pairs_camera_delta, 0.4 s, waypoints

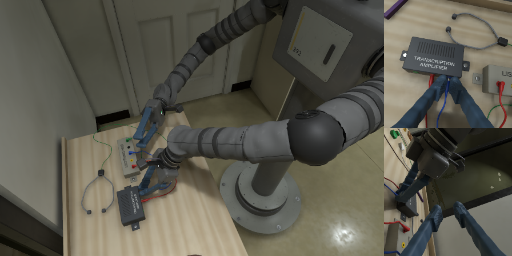R -169 40 795, -25 68 -69, -12 -73 -67, 22. L -158 203 804, -55 66 51, -33 -74 59, 5. Camera 784, 0 -63 -78

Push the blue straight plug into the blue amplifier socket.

R: position x=+0 y=+0 z=+0 | L: position x=-2 y=+1 z=-1 rotation rx=+0.0 ry=-0.3 rz=-0.4 grip=+10
